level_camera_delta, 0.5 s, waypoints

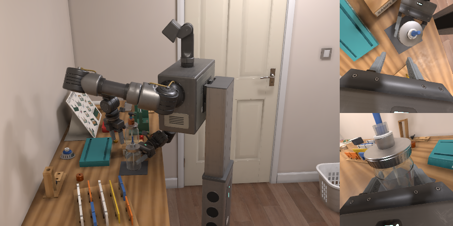R -211 959 1773, -68 24 -69, -71 0 70, 79. L -278 832 1748, 11 99 12, 75 0 -67, 56. Base. Camera 1016, 0 37 93, 100 1 0

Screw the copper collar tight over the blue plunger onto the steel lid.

R500500500500500500492 L337600427487462509500 B500500500
